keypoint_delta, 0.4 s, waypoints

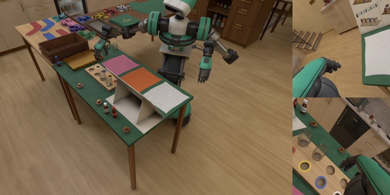R -346 822 1337, 0 100 -2, -59 -1 -81, 79, tips 15 0 124, 24 94 126, 6 94 125, -10 40 66, -21 39 59. L 398 799 1067, 0 100 0, 27 0 96, 96, tips 15 12 123, 21 -106 124, 4 -106 125, -12 -107 122, -28 -104 102. Base. Camera 1792, 1 69 72, 100 -2 0

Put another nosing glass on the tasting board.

R489501650505498494492501516t500500500i500500500m500500500l500500500 L500500500500500500500500500 B500500500
